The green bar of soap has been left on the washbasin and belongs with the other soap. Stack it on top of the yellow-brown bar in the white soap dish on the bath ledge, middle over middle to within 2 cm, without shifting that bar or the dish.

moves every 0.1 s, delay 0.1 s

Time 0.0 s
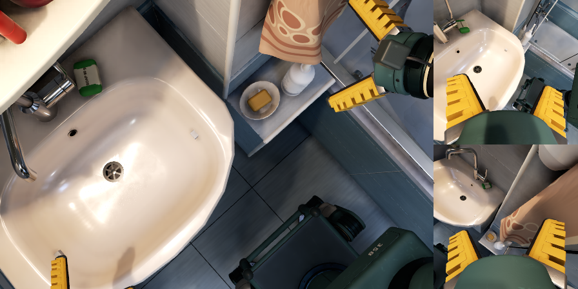C585 R541633291433564537510459590087e635575221 L454679212534566567593489464087e489591141

hold
L500503505501499500500
L500507512501498499500
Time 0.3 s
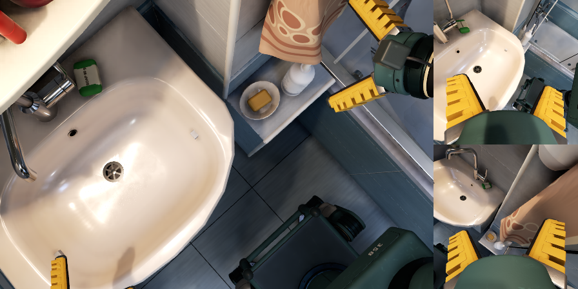C585 R541633291433564537510459590087e635575221 L454679212534566567593489464087e489591141

L500514522503494498500
L500519533506488498500
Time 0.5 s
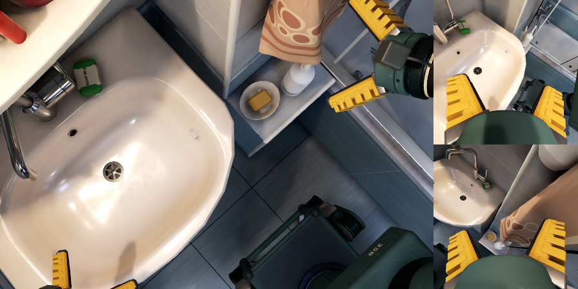C585 R542633291433564537510459590087e635575221 L454681215533565568593489466087e488592142

L500523540508485498500
L499525545507484498500
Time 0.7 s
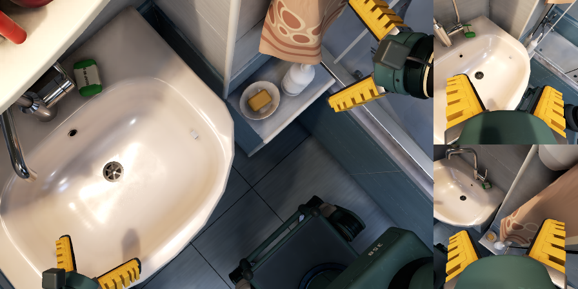C585 R541633291433564537510459590087e635575221 L454685223527561574596489474087e485595144

L497527549504485498500
L495526550502487498500
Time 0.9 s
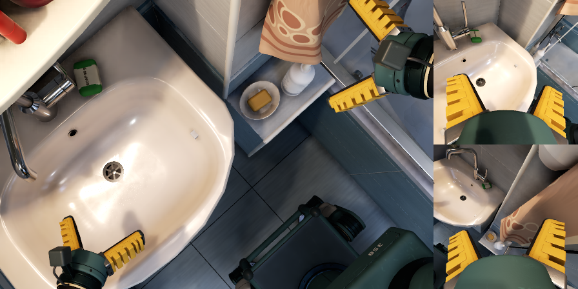C585 R542633291433564537510459590087e635575221 L454691233519557580598488485087e480599147

L493524550500489499500
L490522550498489499492
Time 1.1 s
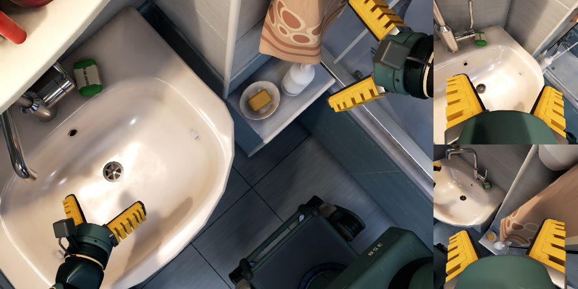C585 R541633291433564537510459590087e635575221 L453696243514557581599486493087e476605152

L487520552496489499500
L484517551495489499483
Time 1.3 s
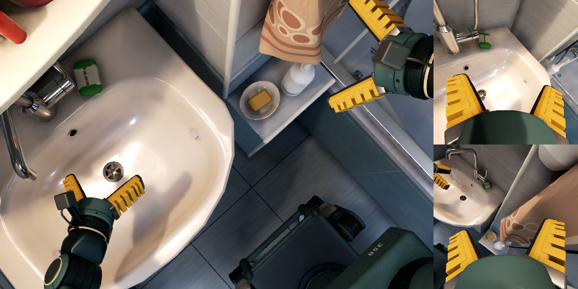C585 R542633291433564537510459590087e635575221 L450701254508558581599485501087e472611159

L481514551495488498500
L479513551495487498500
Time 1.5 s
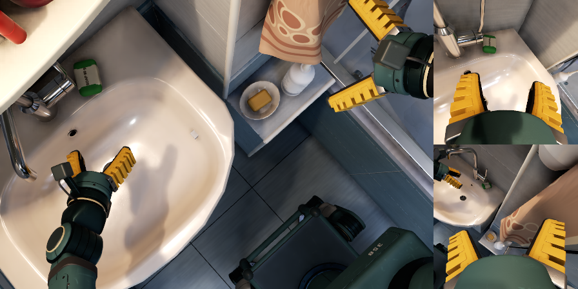C585 R541633291433564537510459590087e635575221 L447705264503561579598484509071e472615168

L481512551496485499500
L483512550497482499500
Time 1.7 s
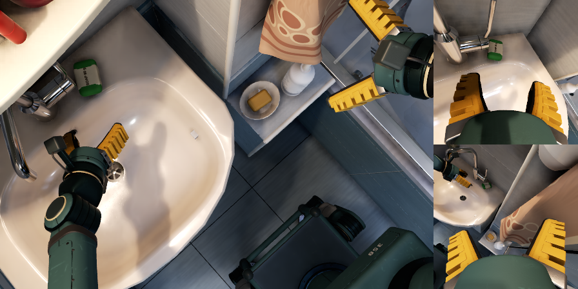C585 R541633291433564537510459590087e635575221 L442707275497564577597483518071e473619179

L487512544498484499500
L491510536499490500500
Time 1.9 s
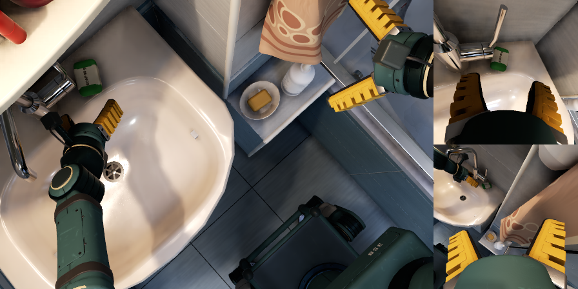C585 R541633291433564537510459590087e635575221 L439710285488566574593482531071e477624189

L494508526
L496505517
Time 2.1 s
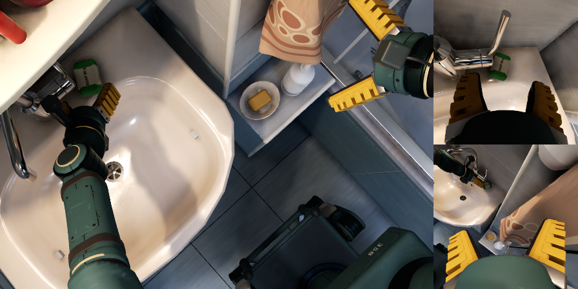C585 R542633291433564537510459590087e635575221 L438712292484566573592482536071e481628198

L497503510
L499501506
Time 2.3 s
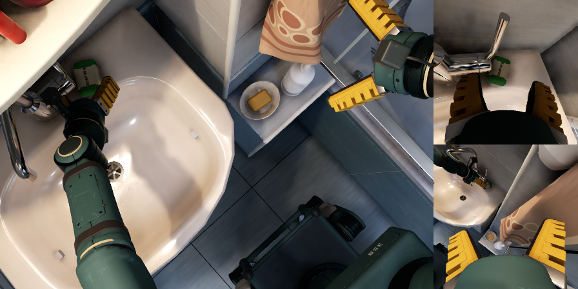C585 R541633291433564537510459590087e635575221 L437713295484566573592482536071e483631202

hold
L500500501
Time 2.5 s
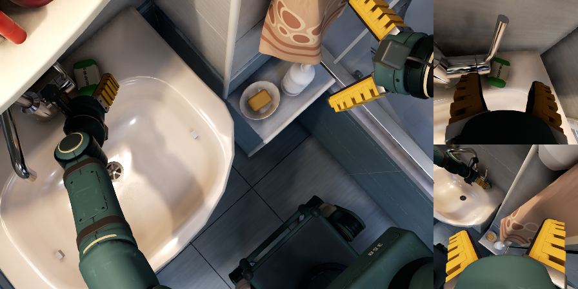C585 R542633291433564537510459590087e635575221 L437714296484566573592483536071e483632203

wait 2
L501500501
L508501505
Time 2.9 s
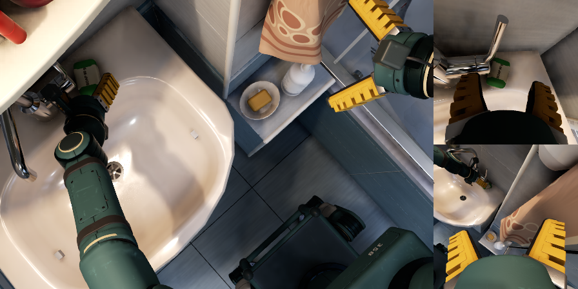C585 R541633291433564537510459590087e635575221 L437714296483566573592483536071e483632203

L516501510
L524502516
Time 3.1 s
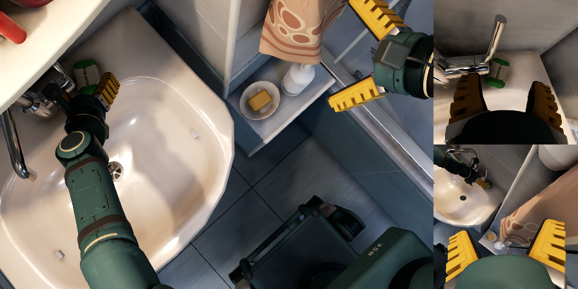C585 R541633291433564537510459590087e635575221 L438714297483566573592483536071e484632204

L526504521500499500500
L518506525
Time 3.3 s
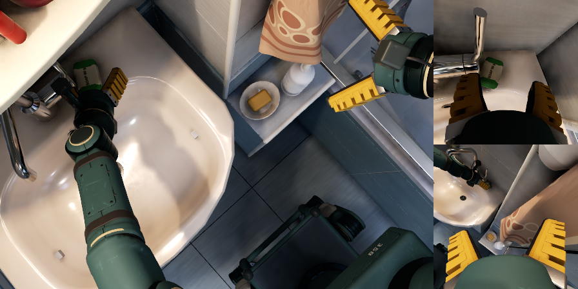C585 R541633291433564537510459590087e635575221 L442714300483566573591483536071e485632205

L507507526
L496507523
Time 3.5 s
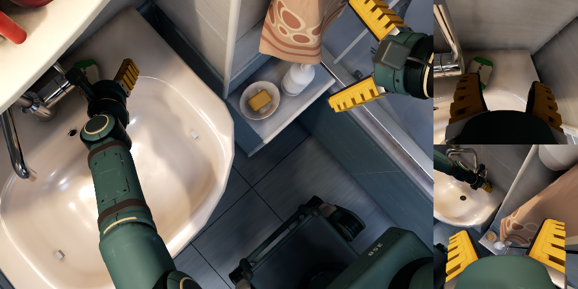C585 R542633291433564537510459590087e635575221 L447715305483566573591483537071e488634209

L490508517
L489510511
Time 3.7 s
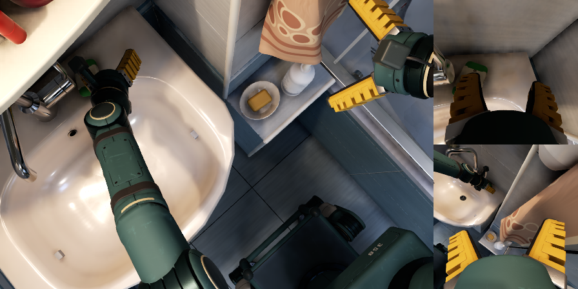C585 R542633291433564537510459590087e635575221 L446717310483566573591483537071e493639214

L493512507
L496511503
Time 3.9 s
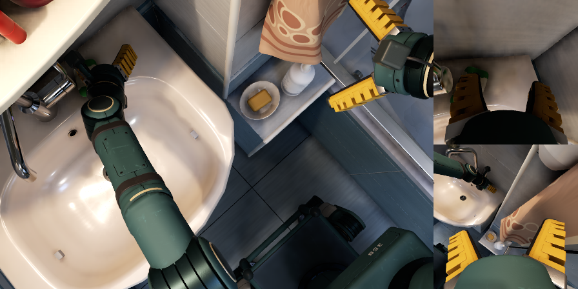C585 R541633291433564537510459590087e635575221 L444719313483566573591483537071e494644217

L499508501
L503503503
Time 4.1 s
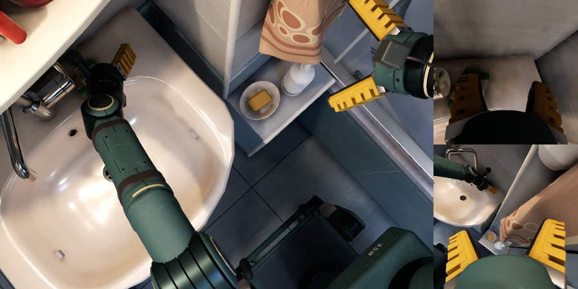C585 R542633291433564537510459590087e635575221 L443722313483566573591483537071e494647218

L509502505
L515502509
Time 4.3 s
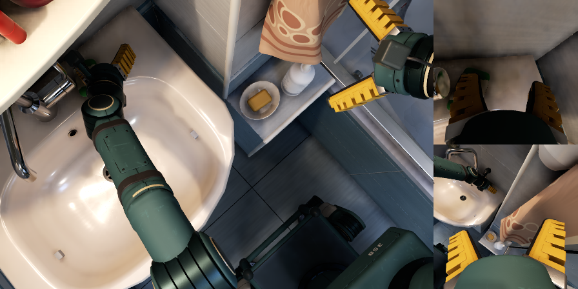C585 R542633291433564537510459590087e635575221 L443722314482566573591483537071e494648218

L518502511
L519502513
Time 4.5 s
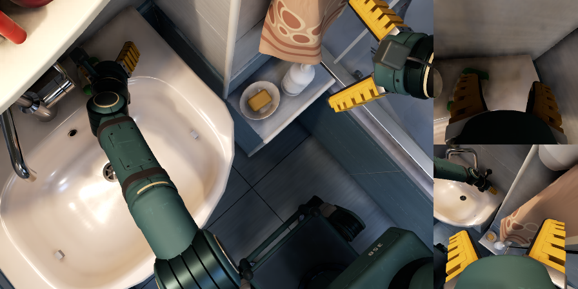C585 R541633291433564537510459590087e635575221 L446722315482566573591483537072e496648219

L519502513
L518502512
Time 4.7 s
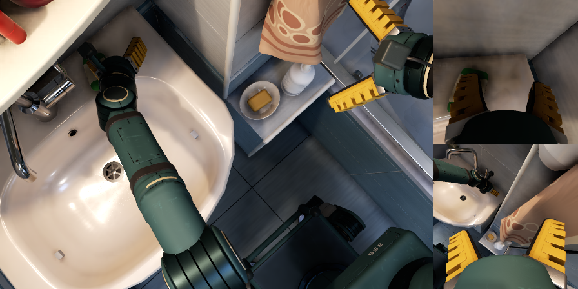C585 R542633291433564537510459590087e635575221 L450722318482566573591483537072e498648221

L518502511
L515502510
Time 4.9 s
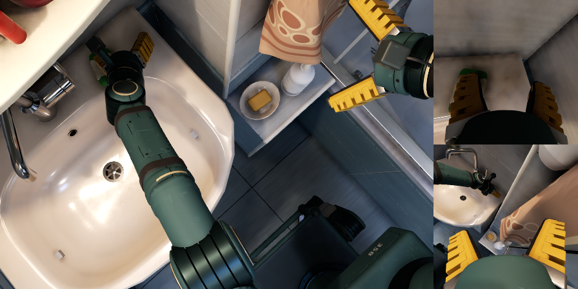C585 R541633291433564537510459590087e635575221 L454722320482566573591483537072e501648222

L510501507
L501495498
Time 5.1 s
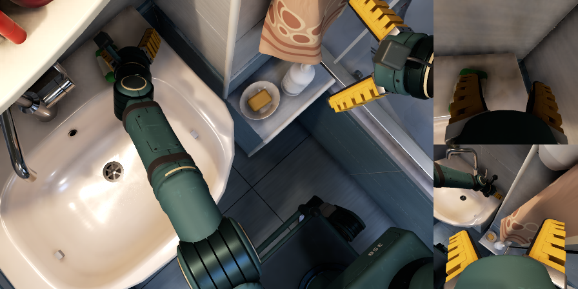C585 R542633291433564537510459590087e635575221 L457722322482566573591483537072e503649224

L494489488500501500503
L486487479496504503500
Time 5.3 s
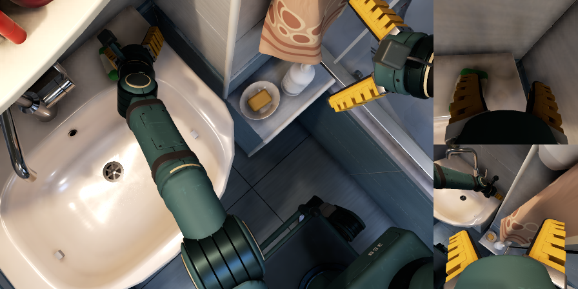C585 R542633291433564537510459590087e635575221 L458721323483566573591483537071e504648223

L483491473491508506500
L485495475490509507500
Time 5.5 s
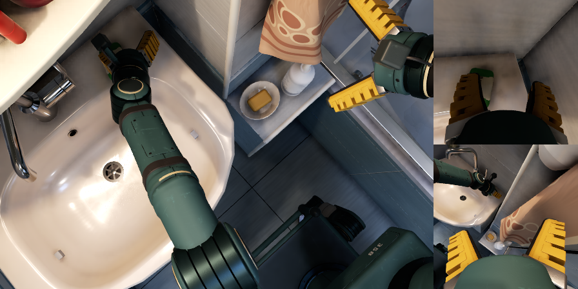C585 R541633291433564537510459590087e635575221 L455719318483567572592485535075e501643221

L487498480491507507500
L490499486494505505500
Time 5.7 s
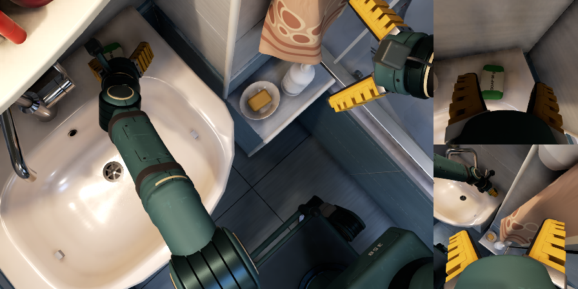C585 R542633291433564537510459590087e635575221 L452717313484572568595493530075e501639220

L494500489495503503500
L496500494498502501497
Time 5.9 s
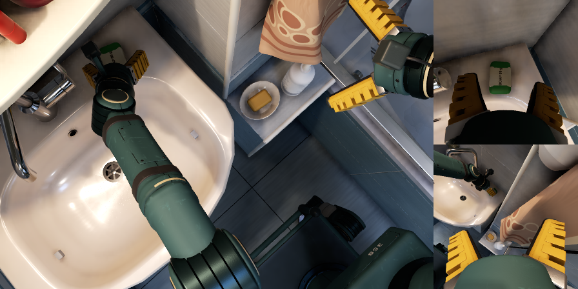C585 R541633291433564537510459590087e635575221 L449717310484574565596498526075e501638220

L498499498499501501497
L499500499500500500497
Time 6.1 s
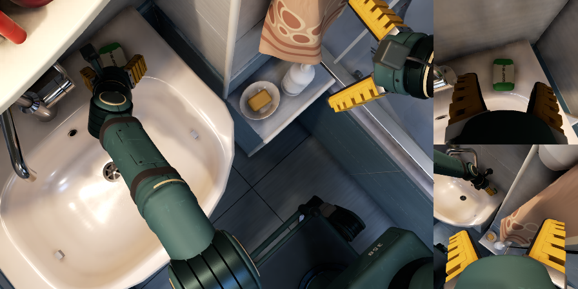C585 R541633291433564537510459590087e635575221 L449717308484575564597500525075e501637219

L501500500500500500497
L500500500
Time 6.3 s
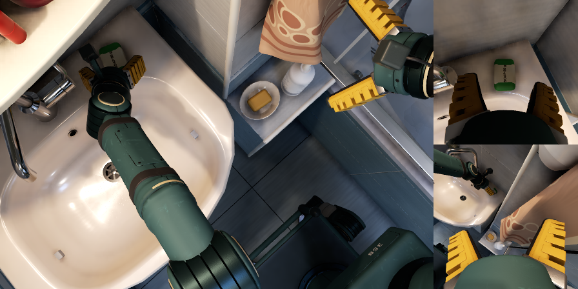C585 R541633291433564537510459590087e635575221 L448717308484575564597500525075e501637219

hold
hold
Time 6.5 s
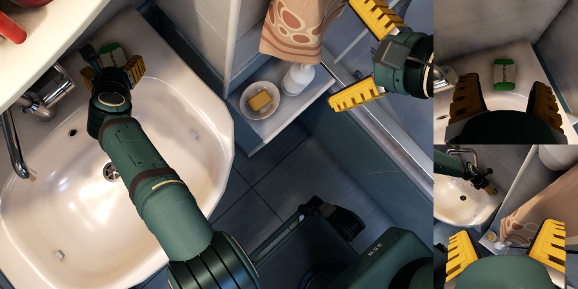C585 R541633291433564537510459590087e635575221 L448717308484575564597500525073e501637219

hold
L499504502500497500500
L499509505500494500500
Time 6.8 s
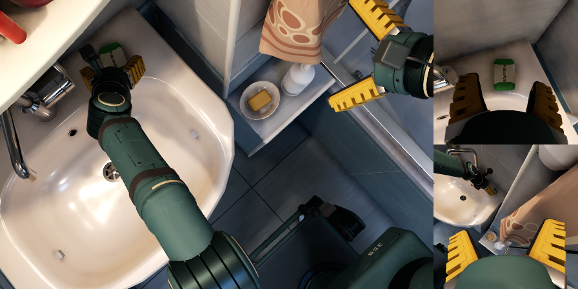C585 R542633291433564537510459590087e635575221 L448717308484575564597500525073e501637219

L499512507500492500500
L499512507500492500500
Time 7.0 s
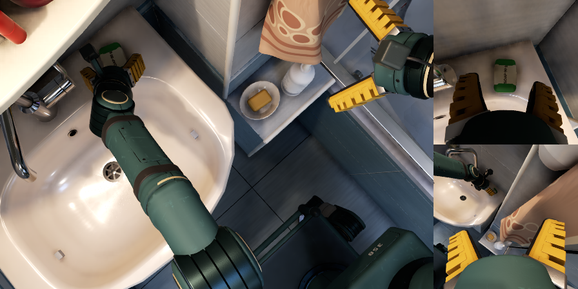C585 R541633291433564537510459590087e635575221 L448719309481575563595500530073e502639221

L497512508500493500500
L497513508500495500500
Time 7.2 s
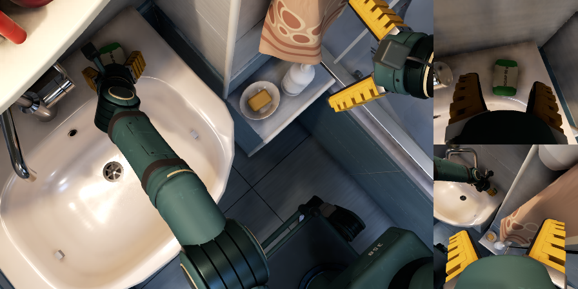C585 R542633291433564537510459590087e635575221 L448722311477575561594500535073e504642223

L497513508
L497511507
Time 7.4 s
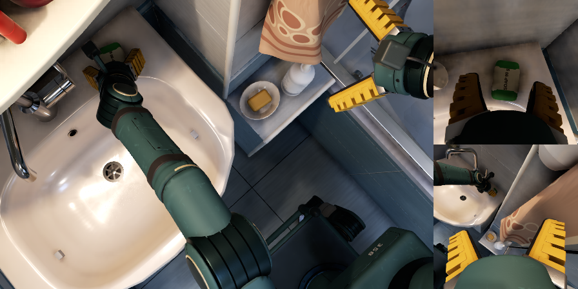C585 R541633291433564537510459590087e635575221 L447725312475576561592500538073e506647224

L498509505
L499506504
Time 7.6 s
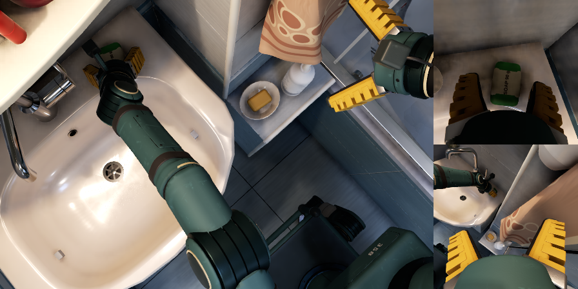C585 R541633291433564537510459590087e635575221 L446727314475576561592500538073e506651225

L500503502
L500501501
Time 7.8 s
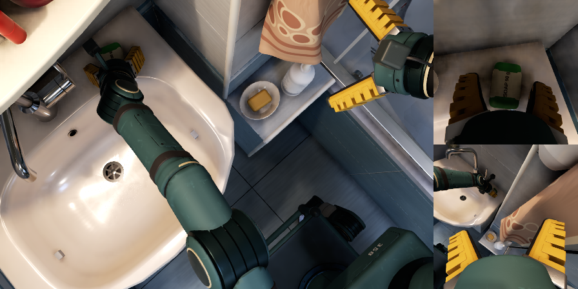C585 R542633291433564537510459590087e635575221 L446728315475576561592500538073e506654226

hold
L499500500500499500460
L500500500500499500460
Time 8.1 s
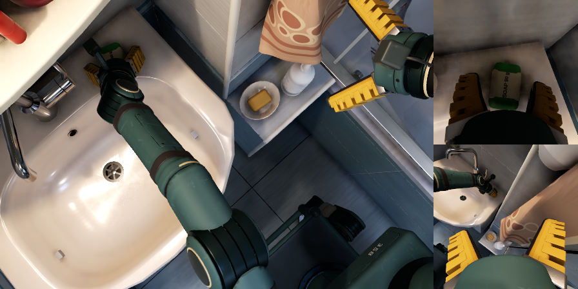C585 R541633291433564537510459590087e635575221 L446728315475575561592500538073e506654226

L500500500500500500460
hold
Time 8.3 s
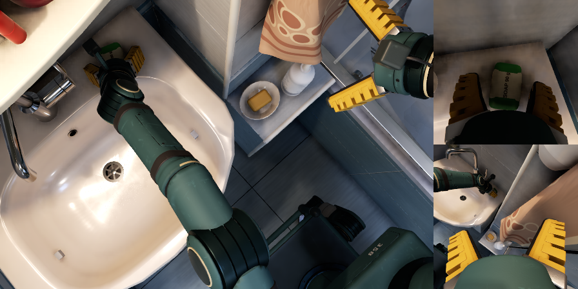C585 R541633291433564537510459590087e635575221 L446728315475576560592500539073e506654226

L500500500500500500460
L500500500500500500490
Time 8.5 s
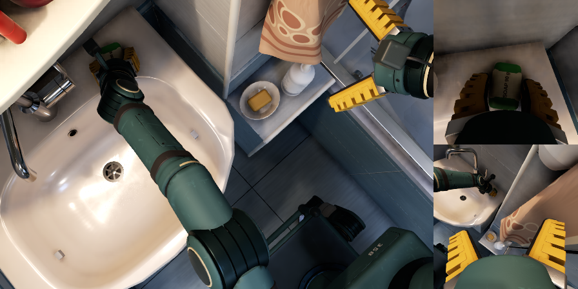C585 R541633291433564537510459590087e635575221 L446728315475576561592500539047e506654226

L500500500500500500490
L500500500500500500490
hold
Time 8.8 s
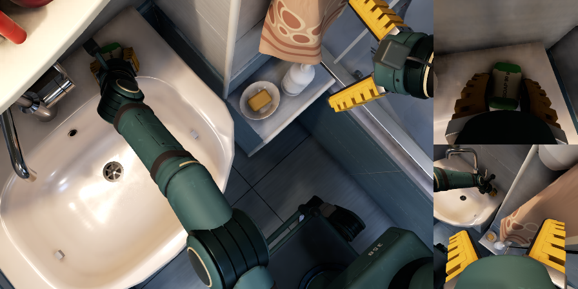C585 R541633291433564537510459590087e635575221 L446728315475575561592500539047e506654226

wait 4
L503490497
L508480494
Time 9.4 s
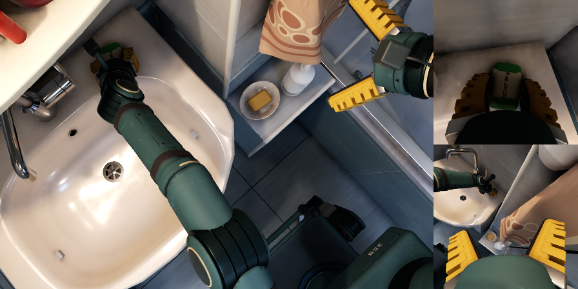C585 R541633291433564537510459590087e635575221 L446728315475576561592500539047e506654226

L521471487
L534473479
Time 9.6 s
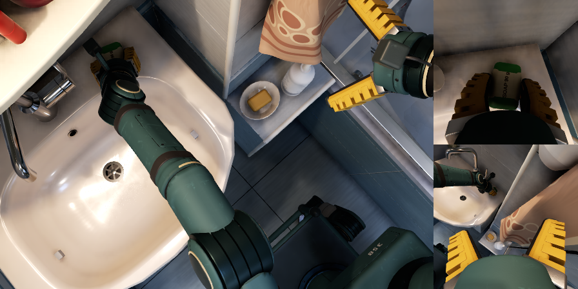C585 R541633291433564537510459590087e635575221 L448723313475575561592500539047e507648225

L544479475500500500500
L548489473500500500500
